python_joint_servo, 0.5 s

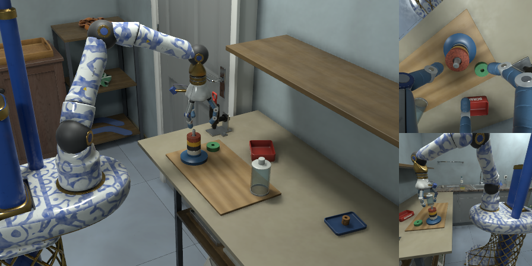R joints -52 36 -61 96 33 68 -47, 520 68 164, 0 -1 -100, 87 49 0, 79, tips 0 -48 146, 41 24 146, -41 24 146. Torso joints 581. Base. Camera -144 -1365 982, 37 79 -48, 91 -42 0
arm.servo_j([-0.902, 0.624, -1.069, 1.674, 0.577, 1.195, -0.818])
arm.gripper.move(0.079)
arm.move_thumb(0.000, -0.048, 0.146)
arm.move_index(0.041, 0.024, 0.146)
arm.move_middle(-0.041, 0.024, 0.146)
torso.move(0.581)
base.move(0.000, 0.000, 0.000)

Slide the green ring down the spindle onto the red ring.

arm.servo_j([-0.719, 0.771, -0.914, 1.400, 0.614, 1.268, -1.079])
arm.gripper.move(0.080)
